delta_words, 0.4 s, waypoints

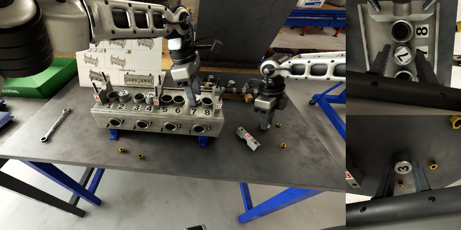R 344 401 342, 21 94 -26, 77 0 64, 30. L 71 288 360, 32 94 -12, -35 0 -94, 45. Base. Head -9 46. Camera 432, 0 72 69, 100 0 0

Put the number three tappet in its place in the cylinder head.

R left 3 up 43 cw 5 close 30 L left 13 up 30 away 5 ccw 1
